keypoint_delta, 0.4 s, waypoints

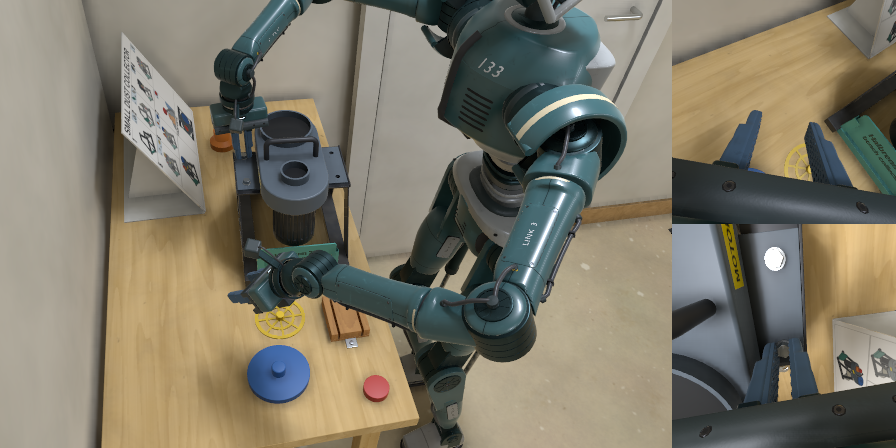R -146 860 1041, 4 100 1, -95 4 -31, 12. L -109 898 700, -61 69 39, 53 0 85, 45. Base. Camera 1084, 5 72 70, 100 -6 0

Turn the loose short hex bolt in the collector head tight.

R500500500493500476507500524 L500500500 B500500500
